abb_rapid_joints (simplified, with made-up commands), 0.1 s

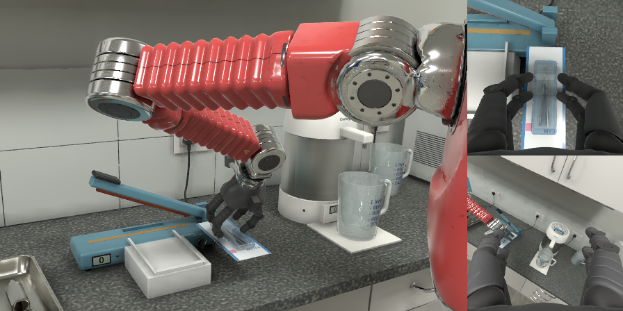R joints 82 33 -50 128 69 -59 104, 422 61 582, 43 86 -29, 88 -32 34, 126, tips 18 -74 147, 18 74 147, -18 74 147, -18 -74 147. L joints 22 85 -53 118 -144 65 7, 395 532 99, 35 37 -86, 73 -69 0, 38, tips 18 27 147, 18 -27 146, -18 -29 147, -18 29 147. Torso joints 624. Camera -593 226 553, 92 28 -27, 30 -95 4
T_ROB_R: MoveAbsJ [82.4,32.9,-49.9,128.2,69.0,-59.0,103.6], v10, fine, tool0;
T_ROB_R: g_MoveTo 126.1;
T_ROB_R: Set_thumb [18.4,-73.8,146.7];
T_ROB_R: Set_index [18.4,73.6,146.7];
T_ROB_R: Set_middle [-18.4,73.6,146.7];
T_ROB_R: Set_ring [-18.4,-73.6,146.7];
T_ROB_L: MoveAbsJ [21.9,85.4,-53.1,118.5,-144.2,64.8,7.3], v10, fine, tool0;
T_ROB_L: g_MoveTo 37.6;
T_ROB_L: Set_thumb [18.4,27.0,146.7];
T_ROB_L: Set_index [18.4,-26.6,146.4];
T_ROB_L: Set_middle [-18.4,-28.8,147.3];
T_ROB_L: Set_ring [-18.4,28.5,147.1];
Set_torso [624.3];

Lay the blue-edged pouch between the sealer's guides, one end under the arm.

T_ROB_L: MoveAbsJ [17.7,94.3,-56.0,118.9,-144.5,54.3,10.7], v400, fine, tool0;
T_ROB_L: g_MoveTo 37.9;
T_ROB_L: Set_thumb [18.4,27.2,146.7];
T_ROB_L: Set_index [18.4,-26.9,146.4];
T_ROB_L: Set_middle [-18.4,-18.8,144.4];
T_ROB_L: Set_ring [-18.4,19.5,144.1];
